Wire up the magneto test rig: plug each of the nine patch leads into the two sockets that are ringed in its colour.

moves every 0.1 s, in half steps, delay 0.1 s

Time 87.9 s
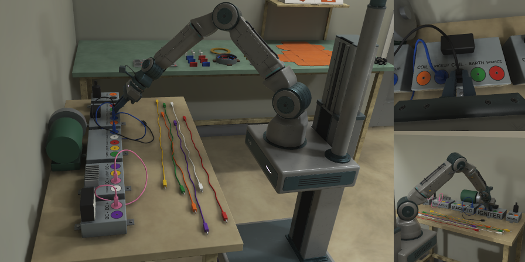C529 R425681613435575487480500598011e532582613

hold
hold
hold
R500500500500500496500
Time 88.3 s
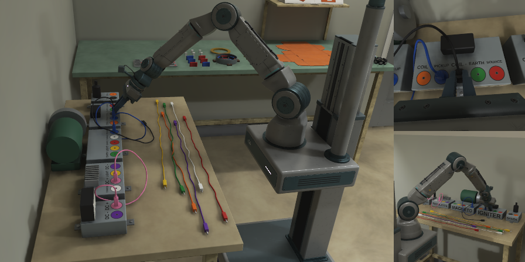C529 R425681612436576487480500598011e531582612

R500496500
hold
hold
R500498500
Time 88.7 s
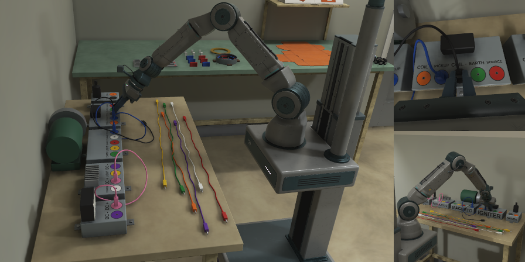C529 R425681612437577487480500598011e530581610

hold
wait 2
R501498502500500500510
R501498502500500500508
R502500499
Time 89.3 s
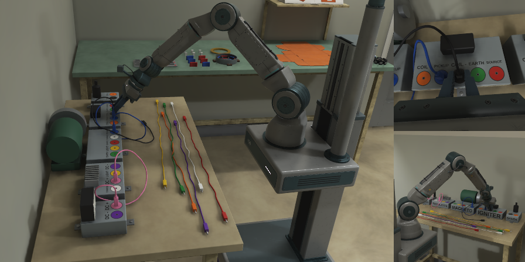C529 R425680613437577487480500598019e531581610

hold
hold
R504496500504496499500
R508488504511490496500
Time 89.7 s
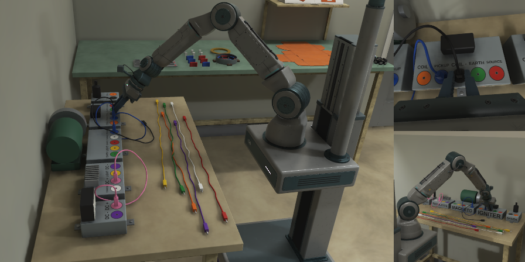C529 R425680613438577488479499598019e531581610

R516478503518484491500
R523472504526478488500
R527468505527476488500
R528466507529476487500
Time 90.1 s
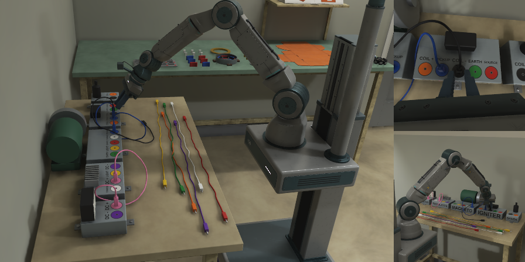C529 R429675613444583492465485593019e532576601

R527464505529476487500
R525462504529474487500
R525462504527474488500
R524462506527474488500
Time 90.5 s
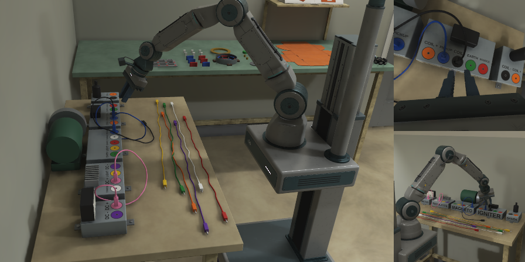C529 R435667614453588500447471580019e535571592

R527462503529476487500
R527464499529476487500
R531472493527476486500
R538480492527474486500
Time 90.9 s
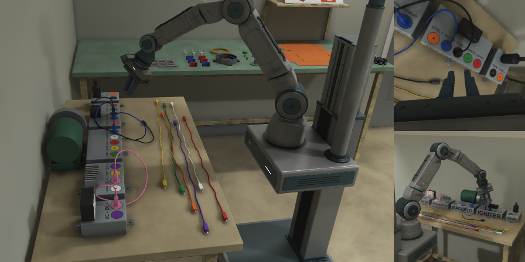C529 R440660614460591511431462562019e539566585

R540488487529474487500
R541492483529474487500
R542498480527476488500
R542502482527476488500
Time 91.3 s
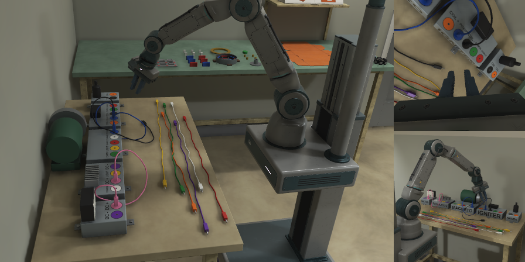C529 R449659611465591522418459540019e544563579

R540506481529476487500
R538512482529476487500
R535522485527474488500
R532528488527474488500
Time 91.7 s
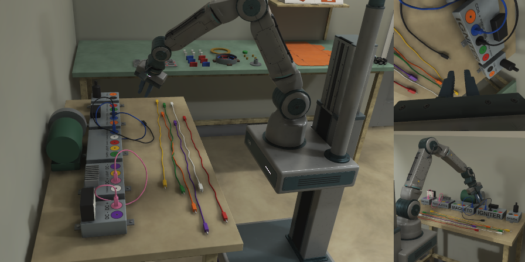C529 R457661608467588534410460516019e548561571

R523536492529476487500
R515542494529476487500
R508544499527476488500
R506544504527476488500
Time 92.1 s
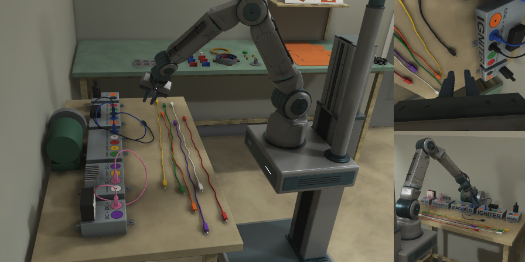C529 R461669607468583546406468492019e545563563

R500544506529474487500
R496546506529474487500
R496544506527474488500e463548428
R496542508527476488500
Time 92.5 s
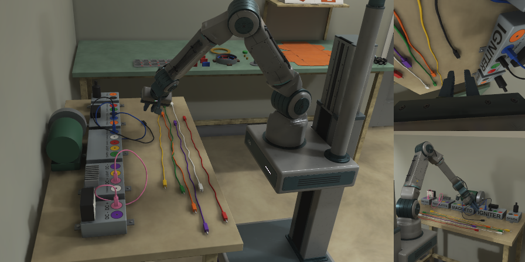C529 R460679608466575556407480469019e537571551

R496536506529476487500
R496532506529476487500
R499522503524478491500
R500512500519482493500
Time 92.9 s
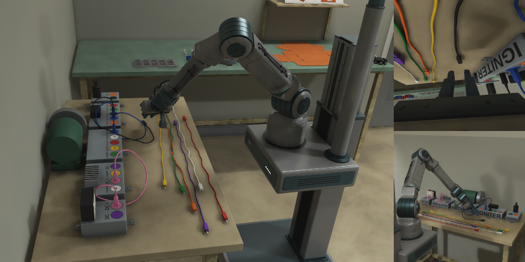C529 R460685609461567564413496452019e532584534

R500504500511490496500
hold
hold
hold
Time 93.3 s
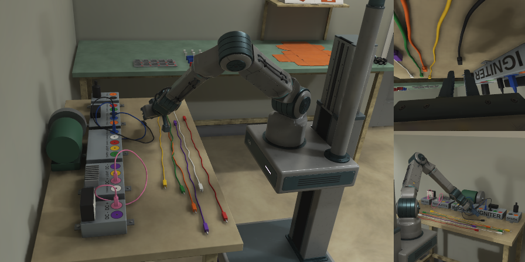C529 R460686609460564565415500448019e532588529

R491518510
R482534520
R479540525
R485532523
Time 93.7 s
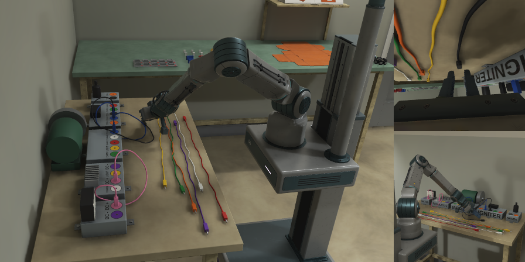C529 R457691612460564565415500448019e527595528

R492522518
R493516511
R496510506
R499508503
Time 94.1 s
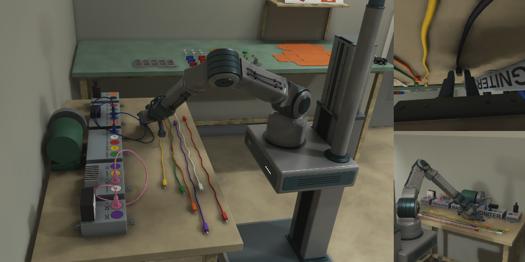C529 R455695615460564565415500448019e524601527

R500506500
R499504498
R500504500
R500504500499500498481
